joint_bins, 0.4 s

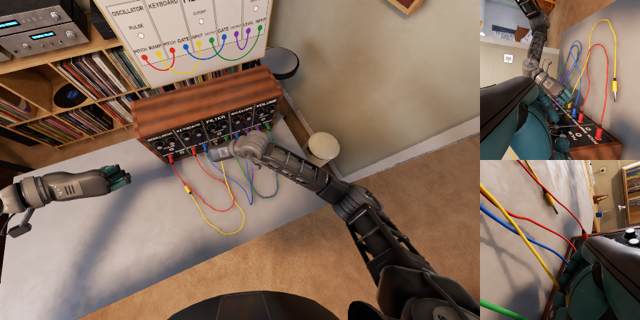R joints 38 24 -57 103 -127 54 118, 506 61 908, 57 17 -81, -28 96 0, 2, tips 17 33 107, 18 58 108, 7 43 74, -10 40 66. L joints 85 112 -89 136 128 -45 -107, 381 329 1078, 65 -10 -75, 14 99 -1, 14, tips 17 -27 107, 17 -67 108, 6 -43 75, -10 -40 66. Torso joints 457. Base. Head -5 68. Camera 217 -5 1516, 37 -3 -93, -8 -100 0

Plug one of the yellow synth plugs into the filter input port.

129 126 128 125 128 128 127 0 128 130 127 129 125 127 128 128 128 128 128 128 128 128 128 128 128 128 128 37 128 128 128 128 128 128 128 128 128 128 128 128 128 128 128 128 128 128
